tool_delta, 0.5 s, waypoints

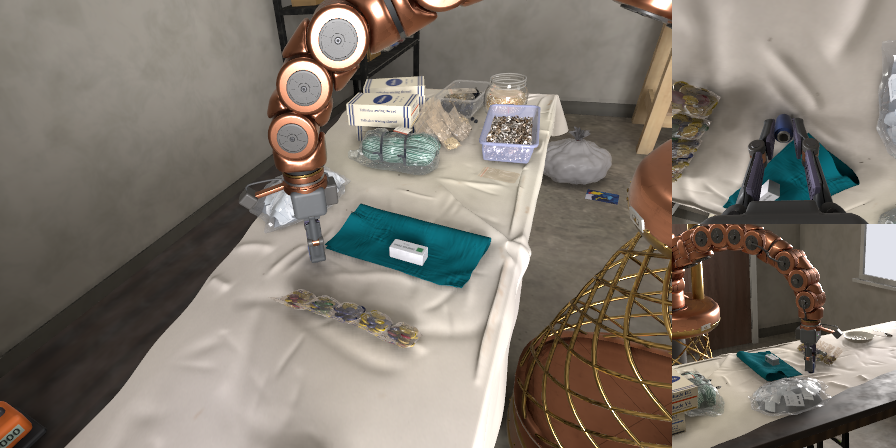R -79 430 546, 0 100 0, -18 0 98, 22. Camera 457, -6 57 82, 99 10 0

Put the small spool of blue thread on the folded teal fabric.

R497500433500500500498
